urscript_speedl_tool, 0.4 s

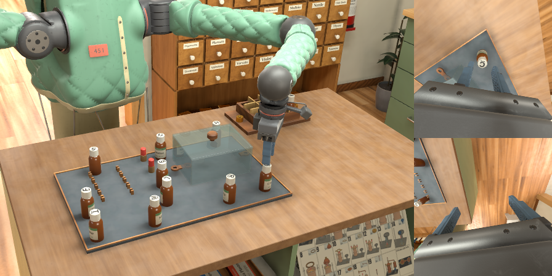R -577 577 1053, 0 100 0, -83 0 -56, 110. L 189 742 1212, 1 100 -1, -30 -1 -95, 40. Base. Camera 861, 2 50 87, 100 -4 0

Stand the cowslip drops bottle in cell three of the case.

speedl(in_tool([0.000, 0.001, 0.000, 0.00, 0.00, 0.00]), a=5) # right
rq_move(0) # right
speedl(in_tool([0.000, -0.005, 0.053, 0.00, 0.00, 0.00]), a=5) # left
rq_move(161) # left
set_base([0.000, 0.000, 0.000])
